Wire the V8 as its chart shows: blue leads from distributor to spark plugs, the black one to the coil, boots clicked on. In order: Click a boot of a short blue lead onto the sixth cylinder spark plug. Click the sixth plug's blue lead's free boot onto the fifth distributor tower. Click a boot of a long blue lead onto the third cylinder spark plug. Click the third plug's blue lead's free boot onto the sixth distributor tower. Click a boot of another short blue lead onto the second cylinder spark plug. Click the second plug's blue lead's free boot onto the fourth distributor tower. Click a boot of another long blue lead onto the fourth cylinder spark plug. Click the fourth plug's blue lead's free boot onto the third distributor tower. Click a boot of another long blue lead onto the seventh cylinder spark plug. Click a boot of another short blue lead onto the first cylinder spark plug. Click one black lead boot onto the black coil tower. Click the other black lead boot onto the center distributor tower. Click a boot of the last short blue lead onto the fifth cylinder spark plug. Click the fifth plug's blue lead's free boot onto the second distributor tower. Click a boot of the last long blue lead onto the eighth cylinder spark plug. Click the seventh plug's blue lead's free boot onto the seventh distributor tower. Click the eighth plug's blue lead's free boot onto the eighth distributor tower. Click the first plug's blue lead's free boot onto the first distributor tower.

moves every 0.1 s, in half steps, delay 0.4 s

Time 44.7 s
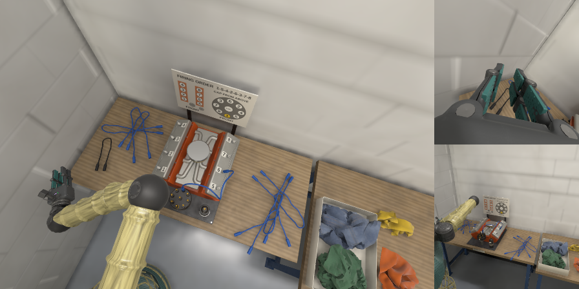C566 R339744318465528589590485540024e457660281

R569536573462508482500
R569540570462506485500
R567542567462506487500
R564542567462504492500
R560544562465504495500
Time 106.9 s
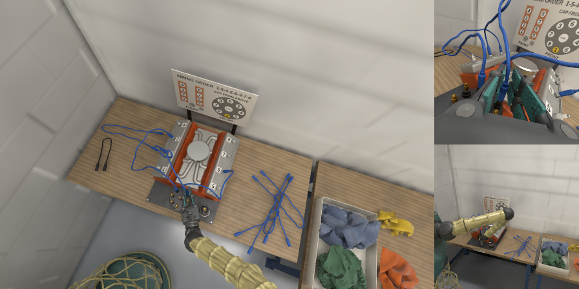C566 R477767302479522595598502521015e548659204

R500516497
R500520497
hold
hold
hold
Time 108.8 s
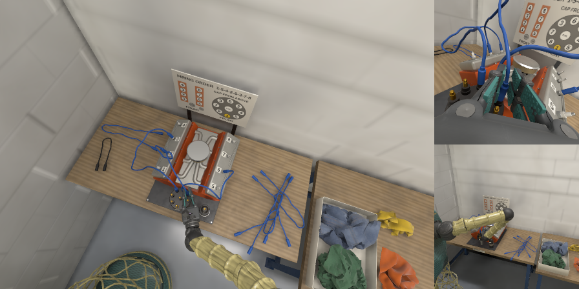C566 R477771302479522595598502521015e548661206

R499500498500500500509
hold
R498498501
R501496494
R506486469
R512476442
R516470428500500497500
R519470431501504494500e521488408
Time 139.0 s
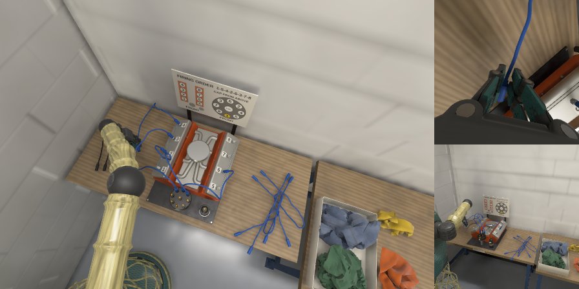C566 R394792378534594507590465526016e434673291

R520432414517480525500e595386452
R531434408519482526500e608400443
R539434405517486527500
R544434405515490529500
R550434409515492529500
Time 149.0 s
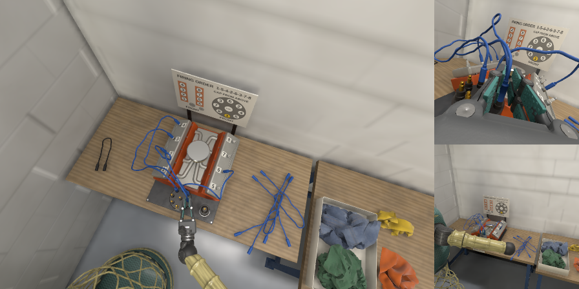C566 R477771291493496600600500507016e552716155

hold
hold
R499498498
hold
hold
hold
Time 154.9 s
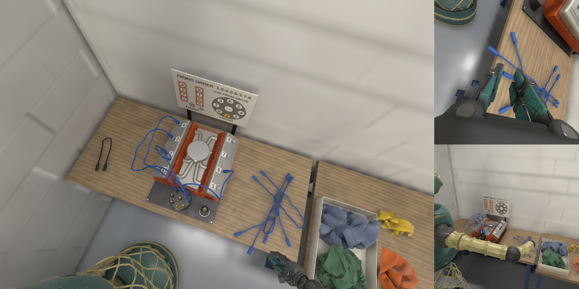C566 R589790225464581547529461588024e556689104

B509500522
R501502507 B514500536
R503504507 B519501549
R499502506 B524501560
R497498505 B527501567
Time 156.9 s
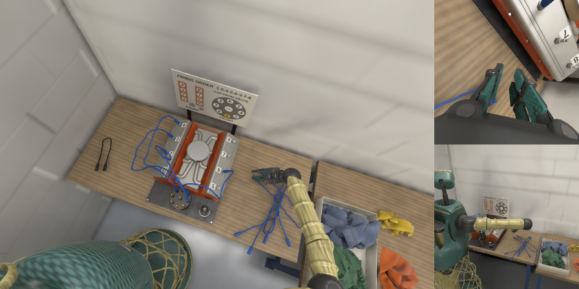C566 R572789333448581527488462592024e594689210

R534444498501484486500
R553454498502478480500
R578468498502474477500e499484508
R597480499501472476500e497488518
R610494496500468474500e494490528
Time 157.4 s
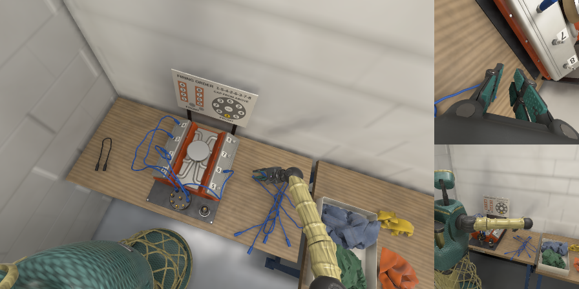C566 R574783333450583525482462591024e594684209

R617506498500466472500e492494535
R617526498497468471500
R612538499497470471500e488516546
R601550501500470472500
R585560500500474472500
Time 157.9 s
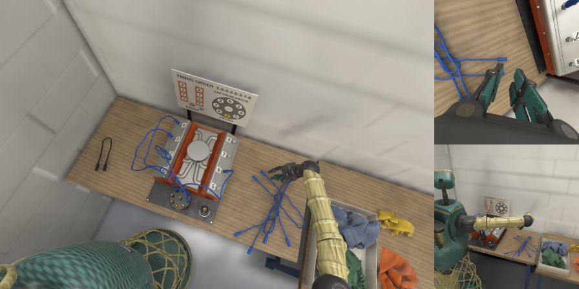C566 R599777331464592515451468581024e593681214

R564566502500478474500
R539568504501480479500
R517564505500488487500e489534522
R501552504499494493500
R497532503
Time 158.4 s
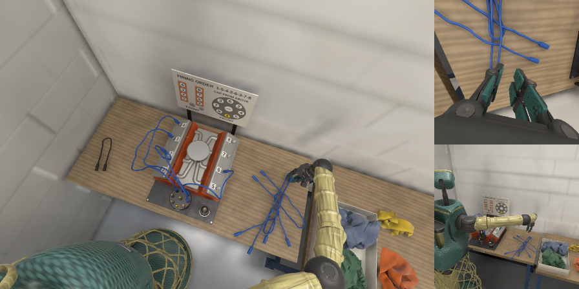C566 R625788331482598508427482566024e590685224

hold
R497500500
hold
R494502502502500499493
R486516501498494494500
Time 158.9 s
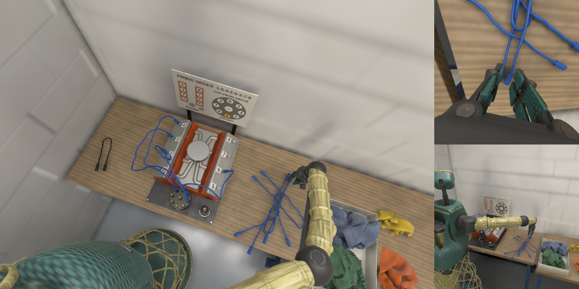C566 R630803332491599506419490558024e588692231

R473532499494488489500
R463546499493486488500
R462552500493486488500e491516515
R473550499495490494500e491524515
R487544500
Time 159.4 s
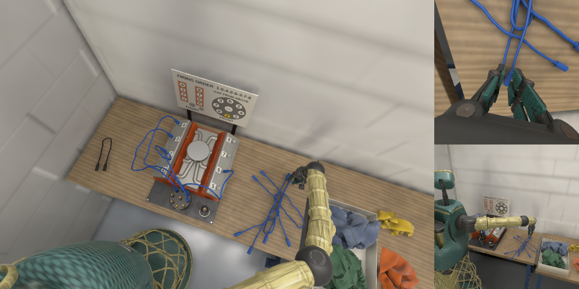C566 R629805332493600505418491557017e588692231

R496530498
R497516500
R498506501
R497504503
hold
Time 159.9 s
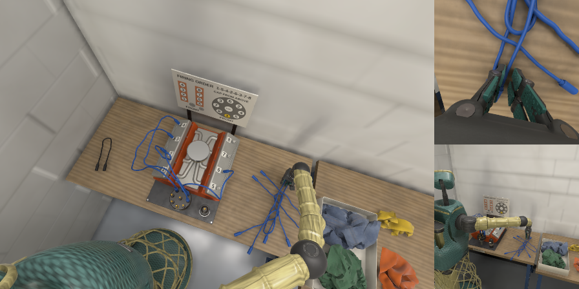C566 R622818332500600500413500549017e586696235

R500500497
hold
hold
hold
hold
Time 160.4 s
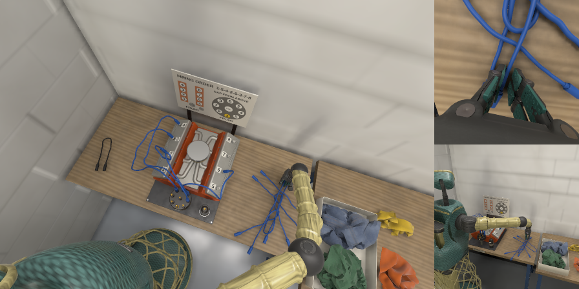C566 R621821332500600500413500549017e585698237

R500498503
hold
hold
R498500501
hold
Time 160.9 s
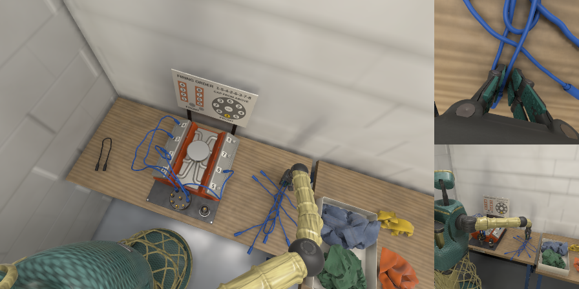C566 R621821331500600500413500549017e585698236

hold
hold
R497498500500500500529
hold
hold
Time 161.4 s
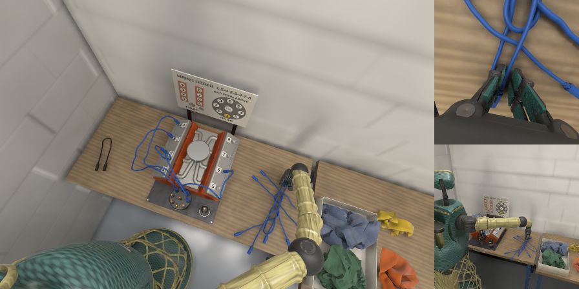C566 R621821332500600500413500549017e585698237

hold
hold
hold
R504498505499504498500
R510498515499512498500
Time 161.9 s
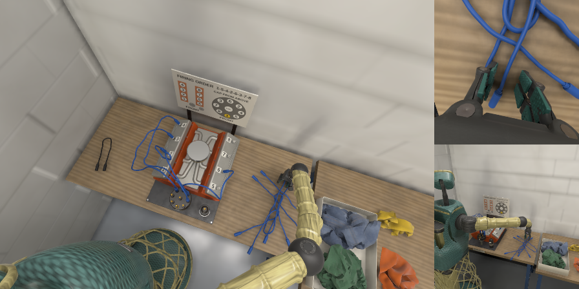C566 R621821332500600500413500549046e585698237

R513498523500518500500
R513498523500518500500
R510498515502514499500
R503498507
hold
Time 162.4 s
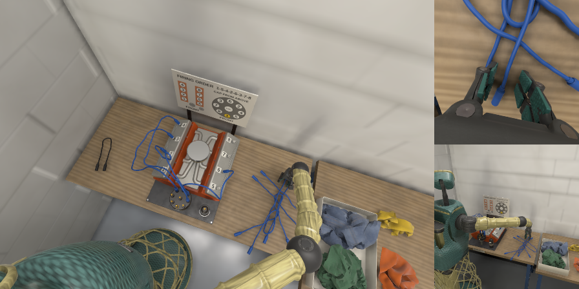C566 R623821334500600500416500554046e584699239

hold
R497498503
R497498503500500500460
R499498498500500500460
R500498497500500500460
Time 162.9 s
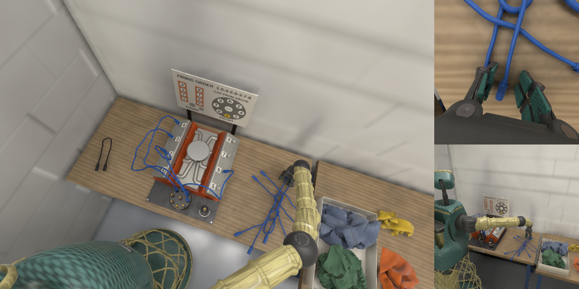C566 R625821336500600500420500560046e582700242

R500498500500500500470
hold
hold
hold
hold
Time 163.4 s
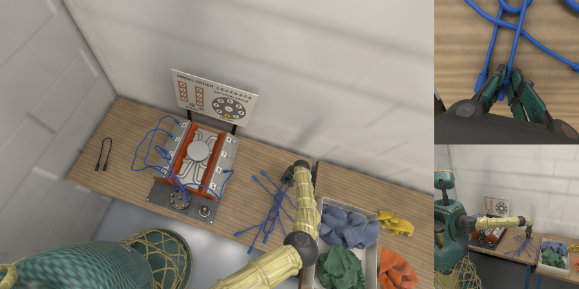C566 R625821337500600500420500560015e582700242

R500466500e510484490
R500432500e517460473
R498406501499498498500e519446479
R496396501495494497500e515436483
R493382508491488495500e509430495
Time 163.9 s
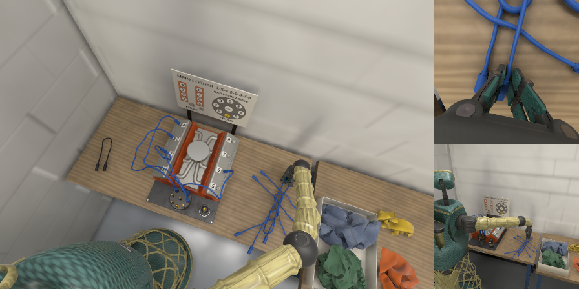C566 R625818337500600500420500560015e583699241

R491368515487484490500
R492358519484480487500e496420511
R488354520482476487500e491424518
R488352520480474485500e486422521
R489352522479474484500e480418526
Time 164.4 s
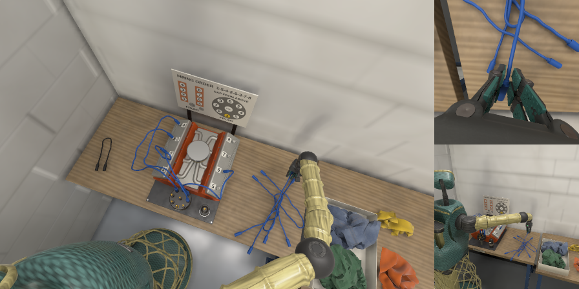C566 R624789338505600496416507554015e586680237

R486354524478474482500e475424530
R486352524478472482500e472424533
R485354525478472482500e468424534
R485352525476470483500e464424532
R481352528476470483500e461426534
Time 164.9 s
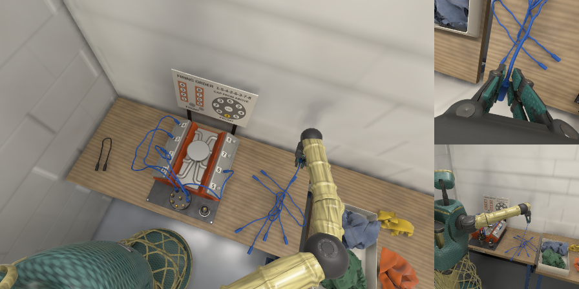C566 R622755343520597484409524533015e584663240

R480352526478470482500e460426530
R479350528476468480500e457428527
R479352525475466482500e456430525
R476354524473466483500e453430525
R475358526473466483500e452432521
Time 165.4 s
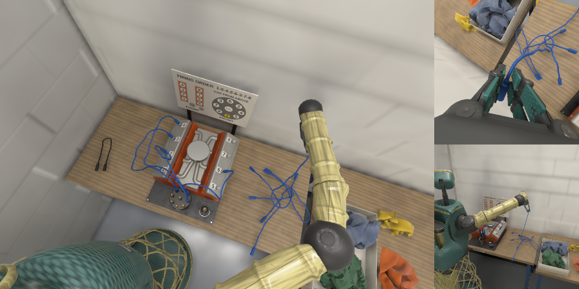C566 R618716350540588474409542501015e576643247

R469360528473464483500e450432517
R466364528473462483500e450434515
R459368526470460485500e451436509
R452374526467458485500e453438505
R439392526466456486500e454442501
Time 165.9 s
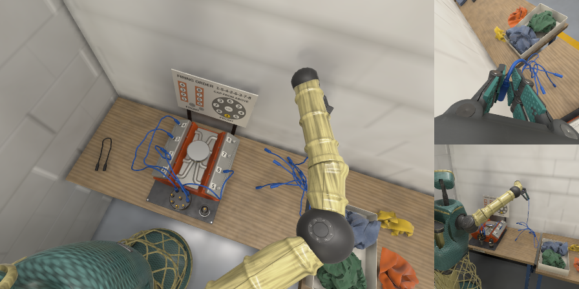C566 R613678357561574472422550463015e565625253

R428422522463456489500e459448497
R412476515462458495500e471462495
R400530506464466500500e482478499
R403578498471478503500e492498509
R416610491481490505500e479496519
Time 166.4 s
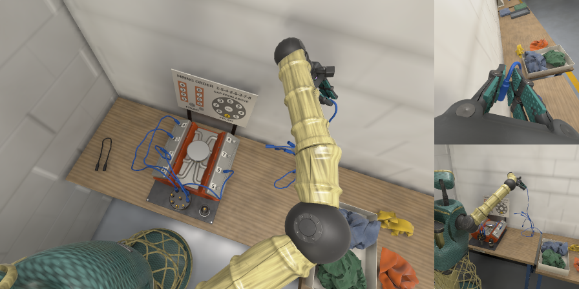C566 R598644365580557482455539420015e550605254

R429630485485498507500
R435630483491502508500
R441634481493504508500e505538535
R446634482493504508500e509548539
R451636483492506506500e507554543
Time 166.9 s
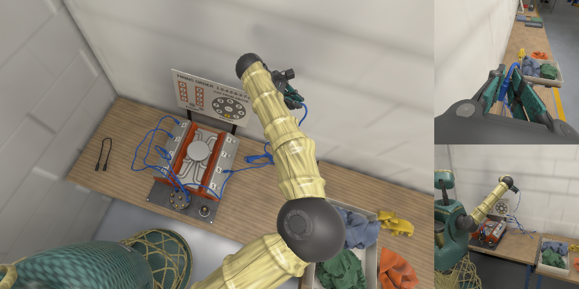C566 R574665364582555485471517406015e545602257

R450636486494506505500e502558547
R450636486495504504500e501562548
R453636487495504504500e498564548
R457638488495502504500e495568551
R460638491494500505500e493572549
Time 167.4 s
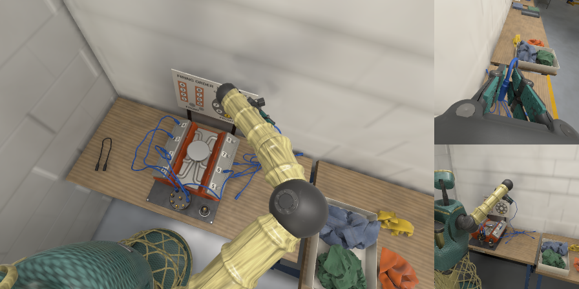C566 R559702359578559478466510406015e546615268

R461632493495498504500e489572547
R465626495494496502500e485572545
R470612498494494499500e483570542
R473598501494492499500e482564538
R478582502e485556530
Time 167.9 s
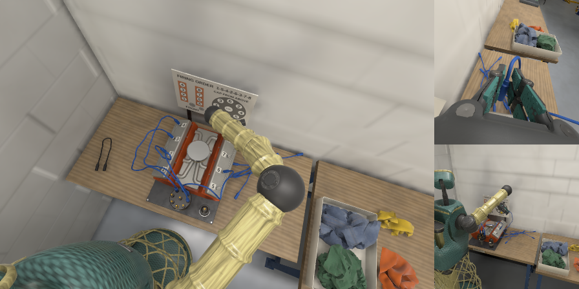C566 R548739356576560474465504407015e544634282

R484564503500496500500e488544523
R491534502500498500500
R497512500
hold
R497498500
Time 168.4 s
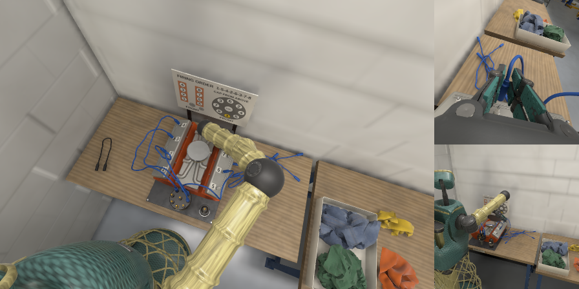C566 R541765357577559475469500405015e540650292

R497498500
R500498500
hold
R499500498
R496506498499500498500
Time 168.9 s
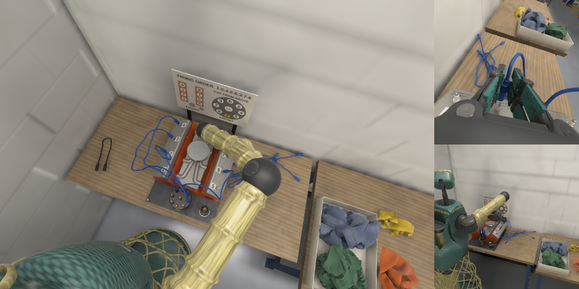C566 R541766357577559475469500405015e540651292

R494510499
R496510501499498498500
R496510501
R494510499
R494510499
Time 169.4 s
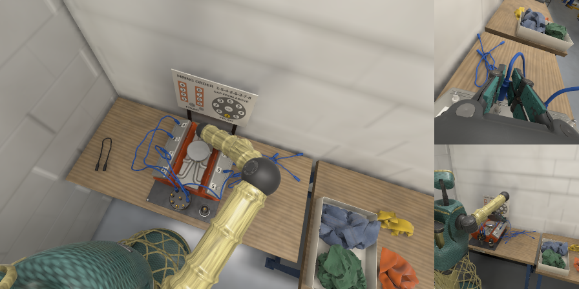C566 R540767357577558475469500405015e539652293

R494510499
R494510502
R494508502e498512504
R494508502e500512503
R491512502
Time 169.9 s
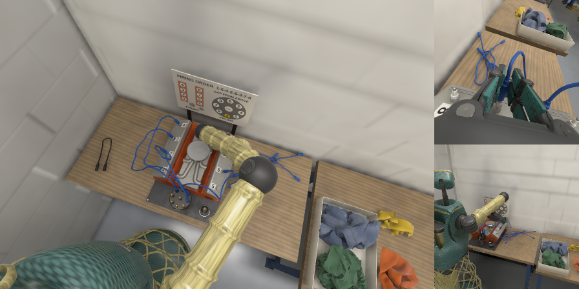C566 R539770357578558476470500405015e538653294

R491512505500500500500
R491510505
R490514503
R488518504
R487522506
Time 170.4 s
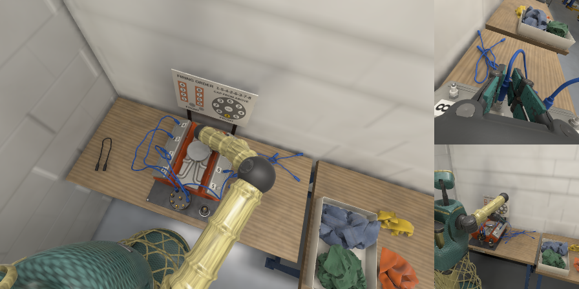C566 R538772357578558475470500405015e537656295

R485524507
R486522509
hold
hold
hold
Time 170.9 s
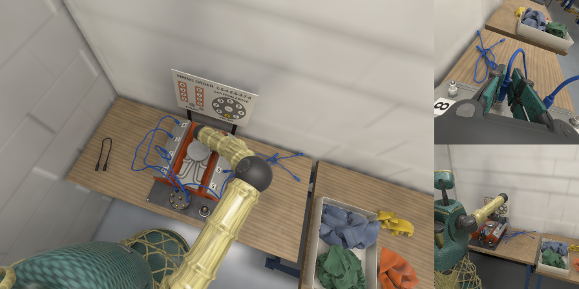C566 R537774357578557475470499405015e535657297

R497502503
R500496500
hold
R500494500
Re507502497
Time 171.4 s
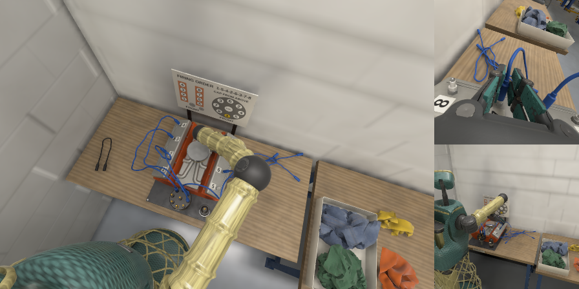C566 R536775357578557475470499405015e535658297

hold
R500494503500500500500
hold
hold
R499498498500500500500
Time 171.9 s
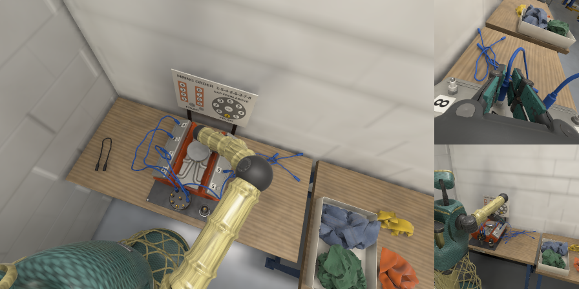C566 R537775357578558475470499405015e536658296

hold
hold
hold
hold
hold
hold
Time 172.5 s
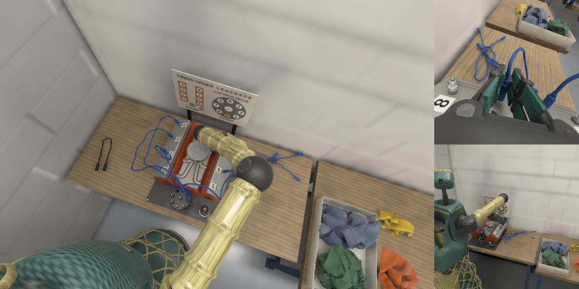C566 R537775357577558475470499405015e536658296

hold
R499498498500500500510
R499498498500500500509
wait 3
R489486506
R475462510
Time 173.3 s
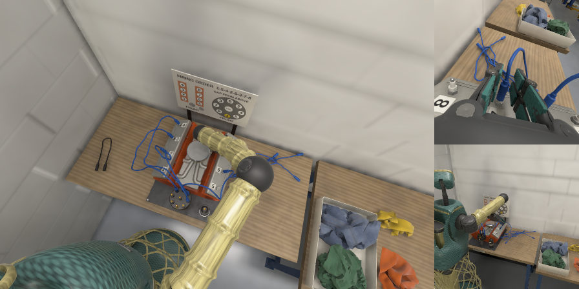C566 R537775357577558475470499405025e537658296

R460444514500498500500e484466503
R454438514500496503500e487464500
R465436508498488510500e505450483
R483434495495474519500e534432457
R513436474493462526500e569426426
